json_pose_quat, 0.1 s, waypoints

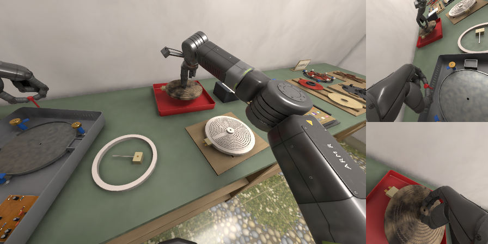R 798 -152 84, 2 0 -100, 99 -13 2, 19, tips 15 27 124, 24 61 126, 7 61 125, -10 43 56, -22 42 51. L 634 364 133, 0 0 -100, -54 84 0, 2, tips 18 -34 106, 19 -57 108, 7 -45 63, -10 -43 56, -22 -42 51. Base. Head -12 28. Camera 239 -17 385, 69 -18 -71, -19 -98 6
{"right": {"position": [0.798, -0.152, 0.084], "rotation": [0.008, 0.751, 0.660, 0.008], "gripper": 0.019, "thumb": [0.015, 0.027, 0.124], "index": [0.024, 0.061, 0.126], "middle": [0.007, 0.061, 0.125], "ring": [-0.010, 0.043, 0.056], "little": [-0.022, 0.042, 0.051]}, "left": {"position": [0.634, 0.364, 0.133], "rotation": [0.001, 0.282, -0.959, -0.001], "gripper": 0.002, "thumb": [0.018, -0.034, 0.106], "index": [0.019, -0.057, 0.108], "middle": [0.007, -0.045, 0.063], "ring": [-0.010, -0.043, 0.056], "little": [-0.022, -0.042, 0.051]}, "base": [0.000, 0.000, 0.000], "head": [-0.201, 0.481]}

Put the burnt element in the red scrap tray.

{"right": {"position": [0.798, -0.153, 0.064], "rotation": [0.007, 0.751, 0.660, 0.008], "gripper": 0.005, "thumb": [0.017, 0.045, 0.119], "index": [0.022, 0.052, 0.122], "middle": [0.005, 0.052, 0.122], "ring": [-0.010, 0.042, 0.057]}, "left": {"rotation": [0.002, 0.285, -0.959, -0.001], "gripper": 0.000, "thumb": [0.019, -0.038, 0.105], "index": [0.019, -0.053, 0.105], "little": [-0.022, -0.042, 0.050]}, "head": [-0.204, 0.476]}
